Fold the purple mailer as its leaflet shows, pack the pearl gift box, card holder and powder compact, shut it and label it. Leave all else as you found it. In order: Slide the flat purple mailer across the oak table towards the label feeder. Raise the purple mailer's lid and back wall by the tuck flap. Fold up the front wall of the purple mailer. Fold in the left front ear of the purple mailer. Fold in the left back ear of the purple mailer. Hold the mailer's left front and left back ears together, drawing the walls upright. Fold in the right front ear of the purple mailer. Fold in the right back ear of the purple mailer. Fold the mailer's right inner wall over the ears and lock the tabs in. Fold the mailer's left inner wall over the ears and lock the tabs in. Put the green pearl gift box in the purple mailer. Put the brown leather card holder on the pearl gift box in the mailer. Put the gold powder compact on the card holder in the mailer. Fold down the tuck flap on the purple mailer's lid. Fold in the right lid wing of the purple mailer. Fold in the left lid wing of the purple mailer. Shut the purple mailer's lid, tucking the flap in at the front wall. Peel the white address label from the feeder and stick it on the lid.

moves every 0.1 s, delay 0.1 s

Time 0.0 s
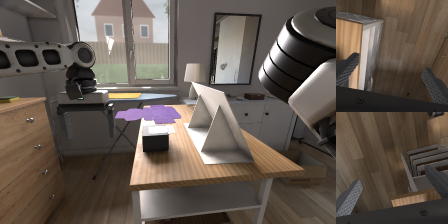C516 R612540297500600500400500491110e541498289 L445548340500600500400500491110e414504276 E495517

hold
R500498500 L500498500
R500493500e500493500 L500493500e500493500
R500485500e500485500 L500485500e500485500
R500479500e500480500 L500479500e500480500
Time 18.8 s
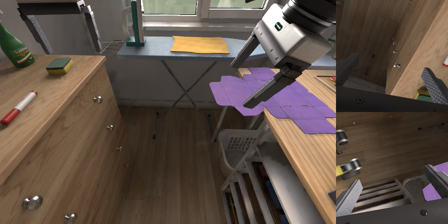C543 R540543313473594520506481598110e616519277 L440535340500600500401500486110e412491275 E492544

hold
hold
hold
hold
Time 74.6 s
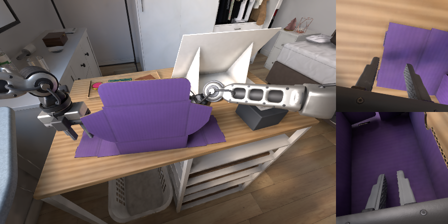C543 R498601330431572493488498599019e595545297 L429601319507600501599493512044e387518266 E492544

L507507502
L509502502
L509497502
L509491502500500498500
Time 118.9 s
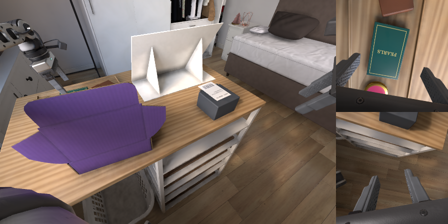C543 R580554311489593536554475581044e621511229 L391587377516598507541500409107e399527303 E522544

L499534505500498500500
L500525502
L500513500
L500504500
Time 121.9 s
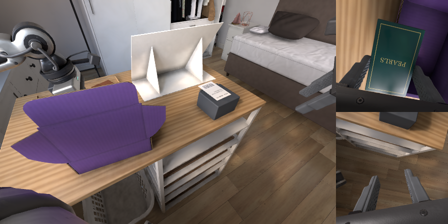C543 R580553311489593536554475581044e621510229 L445578323515599507538501407073e380532275 E522544

L529529472
L516540484
L505543495
L500536499
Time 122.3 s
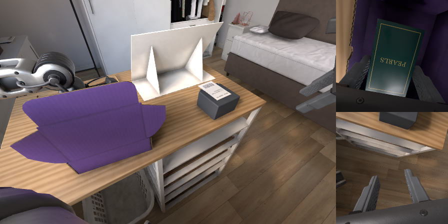C543 R580553311489593536554475581044e621510229 L453593316516599506537500407073e381531278 E522544

L500526500
L500513500
hold
hold
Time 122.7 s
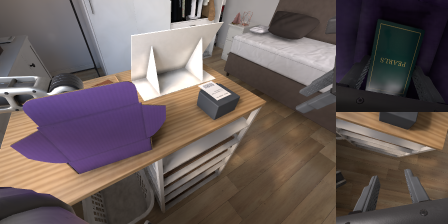C543 R580553311489593536554475581044e621510229 L453600316516598506537500407073e382531279 E522544

L500500500500500500515
L500495500
L500475500
L499455502
L495452510500499499500
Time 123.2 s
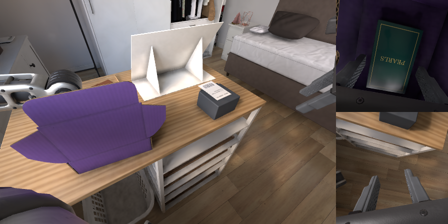C543 R580553311489593536554475581044e621510229 L453595316516598506537500407088e381531278 E522544

L490462522501497498500
L483481538502494497500
L478497549502492495500
L475504554502491495500
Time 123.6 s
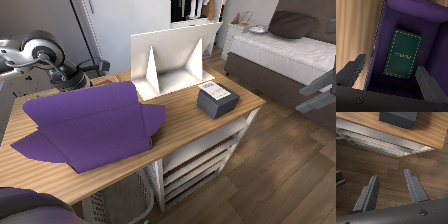C543 R580553311489593536554475581044e621510229 L449579325519598509542501409088e381531277 E522544

L474505555503491495500
L474504555504491495500
L474505555504491495500
L475505556504491495500
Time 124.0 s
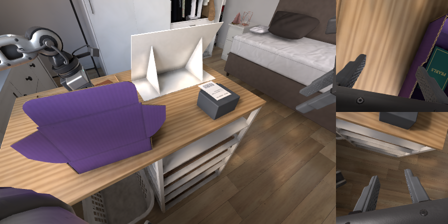C543 R580553311489593536554475581044e621510229 L437581352526595516555499416088e384529283 E522544

L475505556504491496500
L474504555505491496500e516495524
L474505555505491496500e520495527
L475505555505491496500e524497530
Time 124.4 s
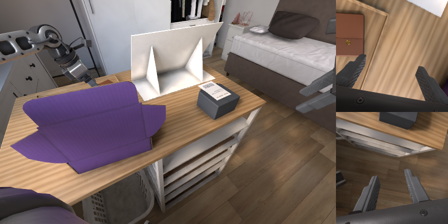C543 R580553311489593536554475581044e621511229 L426584376530592525565499424088e391528294 E522544

L477504552505491496500e527501531
L485503533503494498500
L494501512
L499500502501499500500
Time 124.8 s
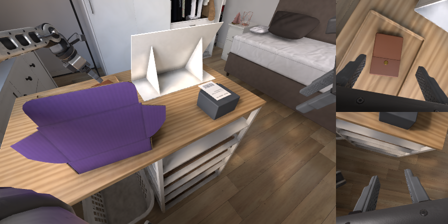C543 R580553311489593536554475581044e621510229 L418585393532589532572499431088e399528303 E522544

hold
L500503501501500500494
L502516504500497500500
L504531508500494500500
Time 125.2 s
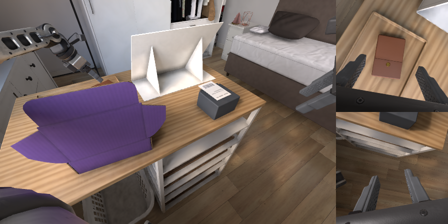C543 R580553311489593536554475581044e621510229 L418586393531589533573500432082e399529304 E522544

L503535507500495501500
L501529503
L500516501
hold
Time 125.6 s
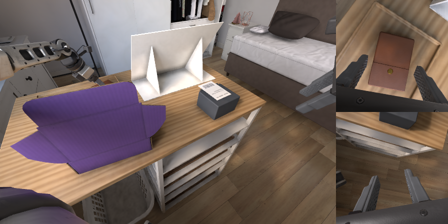C543 R580553311489593536554475581044e621510229 L419599395529589535577500436082e402533306 E522544

L500501500
hold
L500500500500500500477
hold
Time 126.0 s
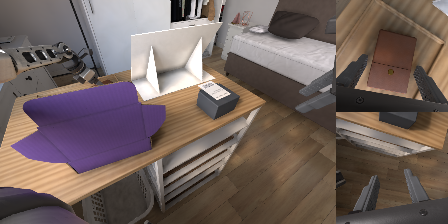C543 R580553311489593536554475581044e621510229 L419600396529589535577500436077e402533306 E522544

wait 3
L500500500500500500491
hold
hold
L500488500
L501474499
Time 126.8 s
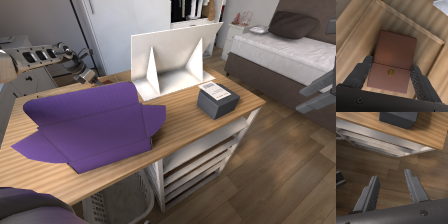C543 R580553311489593536554475581044e621510229 L419598396529589535577500436067e402533306 E522544

L502457497
L504448491500501499500
L511459474500505499500
L518479457499508500500
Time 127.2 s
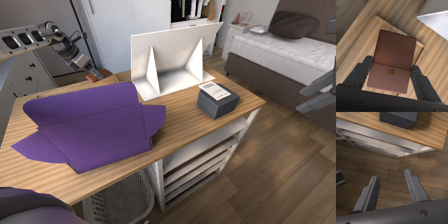C543 R580553311489593536554475581044e621510229 L421579390530589534575500434067e395527300 E522544

L522492447499510500500
L525498442500511500500
L526501440500511499500
L526501439499511499500
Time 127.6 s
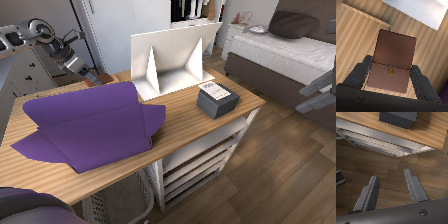C543 R580553311489593536554475581044e621510229 L431577366534589530564501423067e384529283 E522544

L526501439499512499500
L526502439499512500500e489511468
L526502440499511500500e491513470
L527502440499511500500
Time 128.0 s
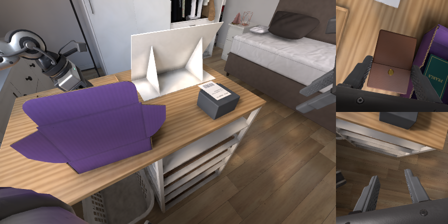C543 R580553311489593536554475581044e621510229 L442577340539589524551501414067e378533269 E522544

L526504439499512499500
L525507441499512499500
L518523459499508500500
L509542480e499500493
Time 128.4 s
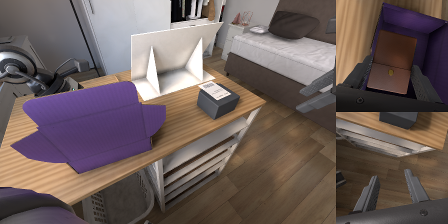C543 R580553311489593536554475581044e621510230 L452580319542589519538501408067e376536260 E522544

L503543493e500501499
L500532497
L500517499
hold
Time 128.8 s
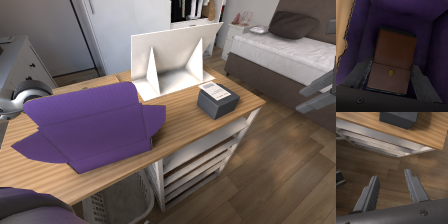C543 R580553311489593536554475581044e621510229 L453596316542589517537500407067e376536259 E522544

L500501500
hold
L500500500500500500515
hold
L500497500
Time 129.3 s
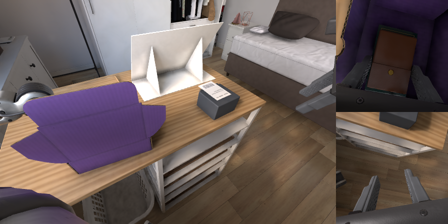C543 R580553311489593536554475581044e621510229 L453596316542589517537500407082e376536259 E522544

L500479500
L499457501
L487458508500497499500
L471472519500494498500e500508488
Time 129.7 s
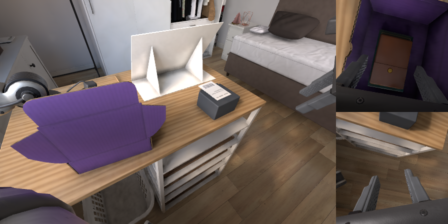C543 R580553311489593536554475581044e621510229 L452585316542589518537501407082e376536257 E522544

L458487528501491498500e500509486
L452498531501489498500e500506488
L450503532501488498500e500503492
L449504533502488498500e500501496
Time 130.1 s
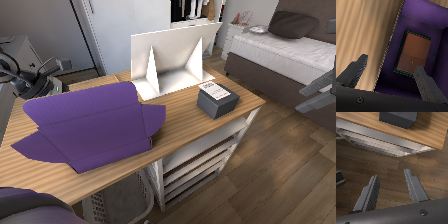C543 R580553311489593536554475581044e621510229 L434580328542588524550500414082e376539252 E522544

L449504534502488498500e500501501
L449504534502488498500e500500506
L450503534502488498500e501501512
L449503533502488499500
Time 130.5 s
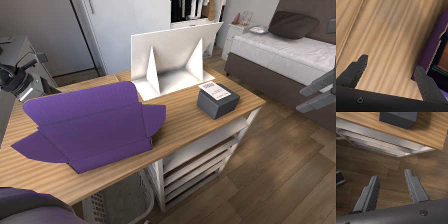C543 R580553311489593536554475581044e621510229 L411581343540585534565500424082e376539254 E522544

L449503533502488499500
L449505533502488499500
L449504534503488499500
L449504534502488499500e506494529
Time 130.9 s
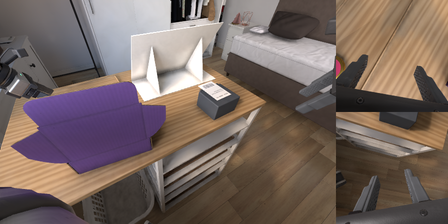C543 R580553311489593536554475581044e621511229 L389583357536583543577499436082e377537263 E522544

L450504534502488499500
L452503533502488499500
L466502523502491500500
L485500510
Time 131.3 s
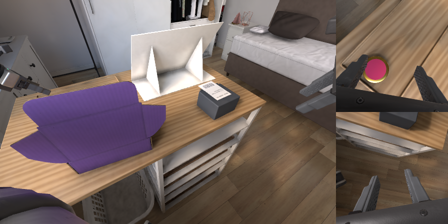C543 R580553311489593536554475581044e621510229 L368584371530581550587499451082e381532278 E522544

hold
L500500501
hold
L501501501500500501494
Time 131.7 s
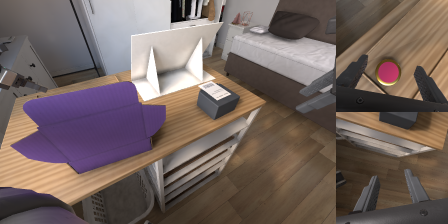C543 R580553311489593536554475581044e621510229 L366584372529581552588500452082e382532279 E522544

L501513498500504500500
L501530496500510500500
L500536497500509500500
L499530499
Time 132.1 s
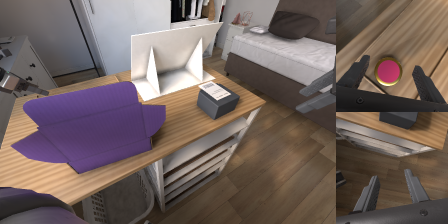C543 R580553311489593536554475581044e621510229 L367593371533581549583500444076e384531285 E522544

L499518500
L500507500
hold
L500500500
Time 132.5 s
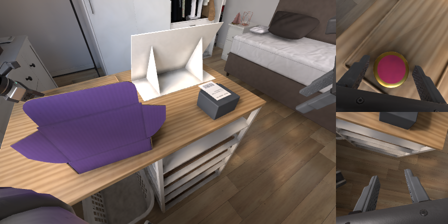C543 R580553311489593536554475581044e621510229 L367599371534581548582500443076e386532287 E522544

hold
L500500500500500500477
hold
hold
hold
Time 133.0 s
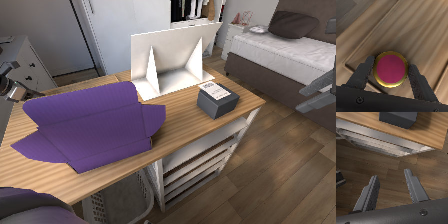C543 R580553311489593536554475581044e621510229 L367599371534581548582500443060e386532287 E522544

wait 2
L500488500
L501474500
L504458498
L510449495500502500500
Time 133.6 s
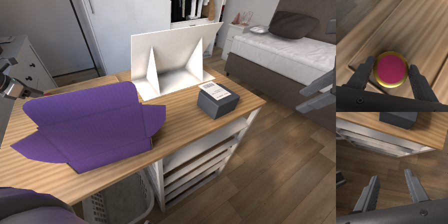C543 R580553311489593536554475581044e621510229 L367592371533581548582500443060e383531282 E522544

L526459484500509500500
L543478473500517500500
L553492468500521500500
L556499466499521500500
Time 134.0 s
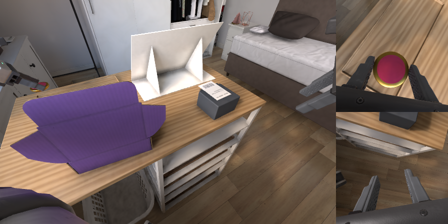C543 R580553311489593536554475581044e621510229 L380577363540581543572501431060e378535269 E522544

L557501465499521500500
L558502464499521499500
L558502464499521499500
L557502465499521499500
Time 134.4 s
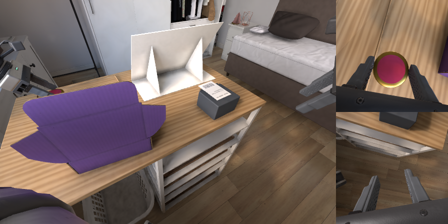C543 R580553311489593536554475581044e621510229 L405577348551581529548501412060e376537260 E522544

L557502465499521499500e499502493
L557502465499521499500e500503498
L557501465499521499500e501502504
L557501465499521499500
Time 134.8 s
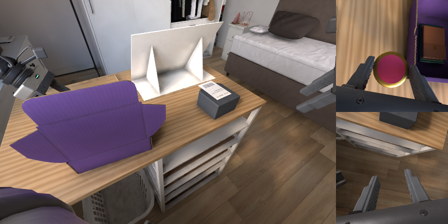C543 R580553311489593536554475581044e621510229 L429577334557581512520501402060e376538258 E522544

L557502465499521499500
L554506466499519499500
L541520473499515499500
L526535482499510499500
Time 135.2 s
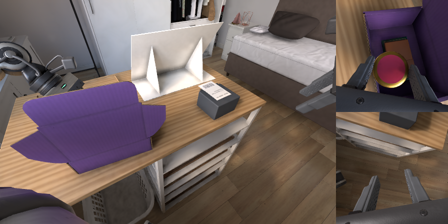C543 R580553311489593536554475581044e621510229 L452579320558581496492501400060e377535264 E522544

L513536491
L504528497
L500516499
hold
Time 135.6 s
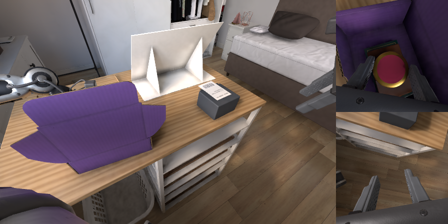C543 R580553311489593536554475581044e621510229 L457592316558581492486500401060e378534268 E522544

hold
hold
L500500499500501500518
L500495499
L499473500500500500500e499505494
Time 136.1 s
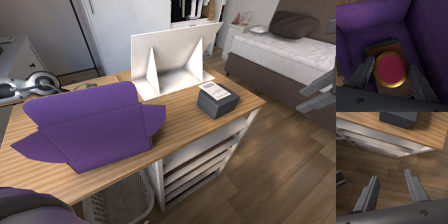C543 R580553311489593536554475581044e621510229 L456593316558581491485500401078e378534268 E522544

L495454501499496501500e497507488
L482461501496483504500e496508478
L468478501492469506500e495510466
L461487502490462506500
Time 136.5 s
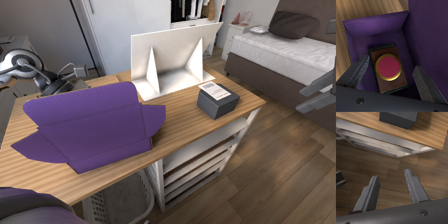C543 R580553311489593536554475581044e621511229 L451578317556583498503496400078e376538258 E522544

L459489502489461505500
L458489502488461503500
L461490501489463502500e501503475
L476494501493477502500
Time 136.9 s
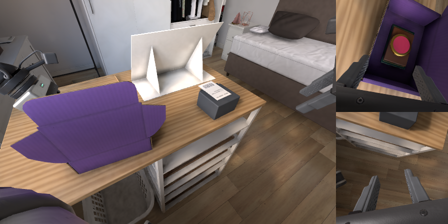C543 R580553311489593536554475581044e621510229 L433572317547587515558482420078e376539245 E522544

L492498501
hold
hold
hold
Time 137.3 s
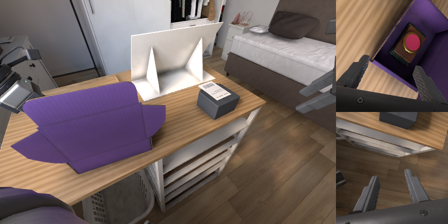C543 R580553311489593536554475581044e621510229 L429572318544588517568480429078e376539244 E522544

B500500506
B499500517
B499500529
R499500500 L499500499 B499500539
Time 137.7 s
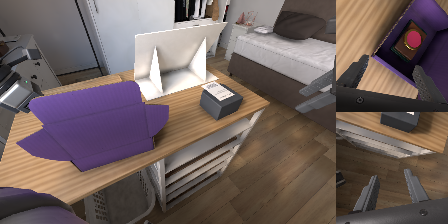C543 R580553311489593536554475581044e621510228 L429572318543588517568480429078e376539246 E522544

R499500501 B498500549
L499500500500499500500 B498500559
B498500566
B498500571
